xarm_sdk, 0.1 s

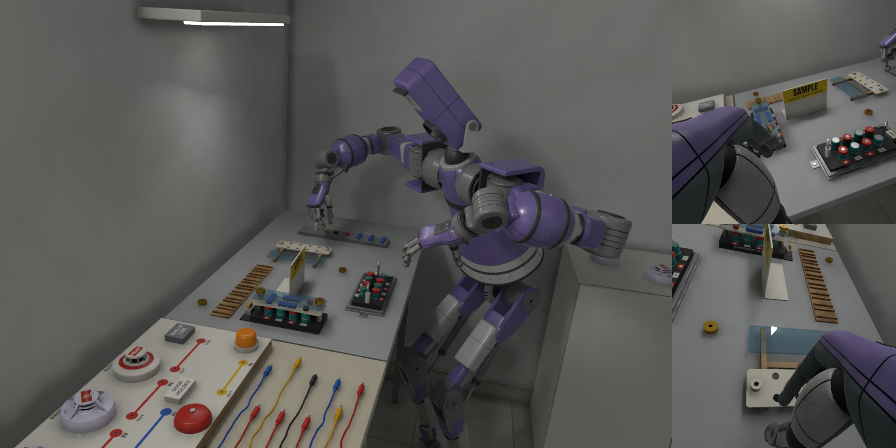R 330 -364 917, -29 16 -94, 87 44 -20, 11, tips 15 29 125, 15 65 126, 7 44 74, -10 40 66. L 361 297 1062, -27 -33 -91, -76 64 0, 96, tips 15 12 123, 21 -106 124, 4 -106 125, -13 -107 122. Base. Camera 1111 1274 1582, -42 -84 -35, -90 43 5
right.set_servo_cartesian([330.2, -364.4, 916.6, -168.1, -15.5, 113.7])
right.set_gripper_position(94)
right.move_thumb(15.1, 28.8, 124.5)
right.move_index(14.9, 64.9, 125.7)
right.move_middle(6.7, 43.8, 74.0)
right.move_ring(-9.8, 39.8, 65.6)
left.set_servo_cartesian([360.9, 297.3, 1062.3, -179.8, -25.1, -130.2])
left.set_gripper_position(850)
left.move_thumb(15.0, 12.0, 123.1)
left.move_index(21.1, -105.7, 124.2)
left.move_middle(4.0, -106.2, 125.3)
left.move_ring(-12.5, -106.9, 121.5)
base.move(0.0, 0.0, 0.0)

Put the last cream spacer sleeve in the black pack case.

right.set_servo_cartesian([318.0, -432.8, 911.7, -172.7, -15.5, 100.6])
right.set_gripper_position(91)
right.move_thumb(15.1, 28.9, 124.5)
right.move_index(14.8, 64.7, 125.6)
right.move_middle(6.6, 43.2, 73.4)
right.move_ring(-9.8, 39.8, 65.5)
left.set_servo_cartesian([360.9, 297.4, 1062.5, -179.9, -25.0, -130.2])
base.move(0.0, 0.1, 0.0)
